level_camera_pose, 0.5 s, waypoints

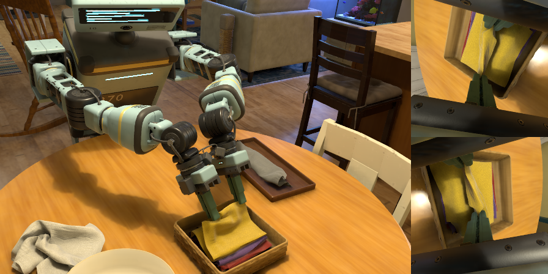R 50 633 791, 44 83 -35, 55 -55 -63, 2. L 121 630 858, 35 84 -42, -56 54 63, 3. Base. Camera 717, 2 47 88, 100 -5 0
R512658448544583465555445437002 L530658464535584458444554563003 B500500500

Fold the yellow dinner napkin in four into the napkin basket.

R511659449541585466556447436003 L529659466532586459444552565000 B500499500
